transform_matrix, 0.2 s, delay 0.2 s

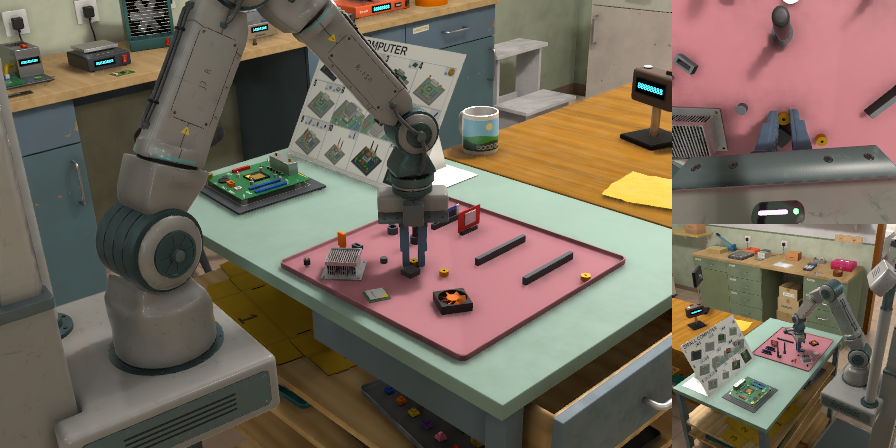R 481 -47 19, 0 0 -100, 80 -60 0, 14. Base. Camera -265 -983 626, 49 77 -41, 83 -56 -6
matrix: 0.603 0.798 -0.001 0.481 0.798 -0.603 -0.004 -0.047 -0.004 0.002 -1.000 0.019; gripper: 0.014
base: 0.000 0.000 0.000

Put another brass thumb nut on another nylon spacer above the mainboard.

matrix: 0.564 0.826 -0.001 0.480 0.826 -0.564 -0.004 -0.042 -0.004 0.002 -1.000 0.040; gripper: 0.000
